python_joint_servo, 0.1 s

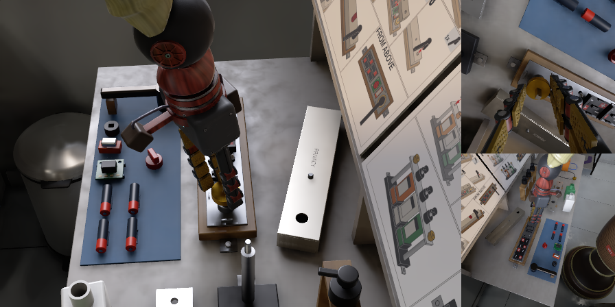R joints 30 26 27 99 14 19 -39, 544 -271 68, 18 -1 -98, 8 100 0, 38. Torso joints 256. Camera 219 -725 707, 42 56 -72, 79 -62 -2
arm.servo_j([0.525, 0.446, 0.475, 1.730, 0.246, 0.335, -0.675])
arm.gripper.move(0.038)
torso.move(0.256)

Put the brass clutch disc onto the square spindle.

arm.servo_j([0.525, 0.462, 0.488, 1.721, 0.263, 0.314, -0.692])
arm.gripper.move(0.030)
